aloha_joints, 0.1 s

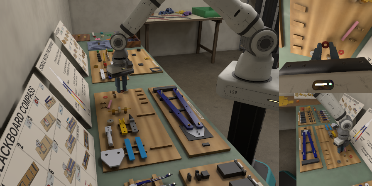R joints 57 45 94 0 41 55, 378 -488 50, 0 0 -100, 93 -37 0, 21. Torso joints 505. Base. Camera 1147 132 511, -74 -50 -44, -55 83 -1
[0.995, 0.783, 1.637, 0.003, 0.719, 0.952, 0.19, 0.505, 0.000, 0.000, 0.000]

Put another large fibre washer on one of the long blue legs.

[0.945, 0.696, 1.755, 0.002, 0.689, 1.045, 0.15, 0.505, 0.000, 0.000, 0.000]
